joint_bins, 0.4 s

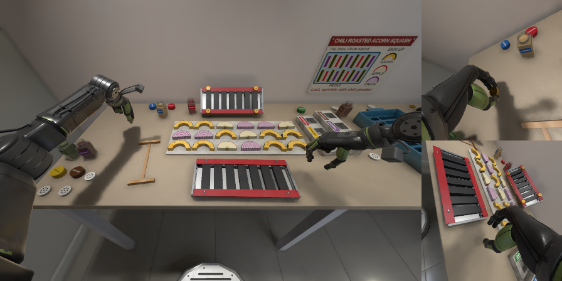R joints 46 85 -42 108 105 -62 -26, 420 -363 110, -2 1 -100, 71 70 -1, 35, tips 15 21 125, 24 72 125, 6 72 125, -10 41 66, -22 39 59. L joints 82 39 -74 55 55 -67 41, 687 373 93, -1 1 -100, -93 -38 1, 18, tips 16 -30 124, 24 -63 125, 7 -63 125, -10 -41 58, -21 -40 53. Torso joints 420. Base. Head 0 44. Camera 105 -1 513, 72 0 -70, 0 -100 0

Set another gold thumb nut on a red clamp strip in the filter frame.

128 128 128 128 128 128 128 94 128 128 128 128 128 128 128 128 128 128 128 128 128 128 128 132 128 129 128 129 124 126 8 128 128 128 128 129 128 127 129 128 127 127 127 127 127 127 128 128 128 128 128 128
